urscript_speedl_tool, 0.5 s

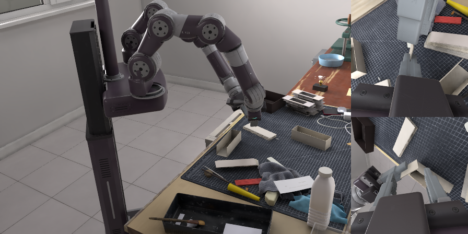R 270 686 1326, 13 75 65, -3 65 -76, 56. L 274 721 1375, 36 57 -74, -92 33 -20, 1. Camera 858, -3 45 89, 100 7 0

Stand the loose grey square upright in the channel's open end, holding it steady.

speedl(in_tool([0.001, -0.001, 0.004, -0.02, 0.00, 0.95]), a=5) # right
rq_move(214) # right
speedl(in_tool([0.000, 0.000, 0.000, 0.00, 0.00, 0.00]), a=5) # left
rq_move(254) # left
